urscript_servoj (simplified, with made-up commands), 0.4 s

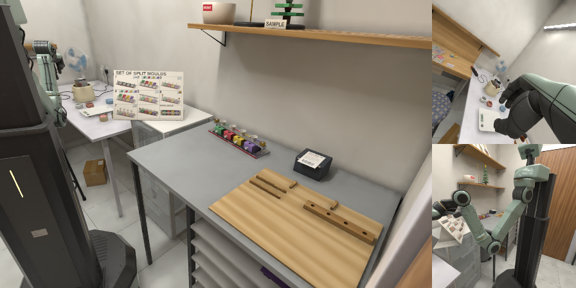R joints 3 31 129 3 -100 -1, 677 -2 262, 39 0 -92, 92 0 39, 36, tips 20 28 148, 31 84 150, 8 84 150, -13 48 80. Torso joints 594. Base. Camera -973 -385 594, 82 -32 -48, -35 -94 3
servoj([0.0567, 0.5411, 2.2498, 0.0523, -1.7486, -0.0193])
rq_move(174)
set_thumb([0.020, 0.028, 0.148])
set_index([0.031, 0.084, 0.150])
set_middle([0.008, 0.084, 0.150])
set_ring([-0.013, 0.048, 0.080])
set_torso([0.594])
set_base([0.000, 0.000, 0.0000])

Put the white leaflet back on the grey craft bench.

set_index([0.030, 0.084, 0.150])
set_base([0.000, 0.000, -0.1949])
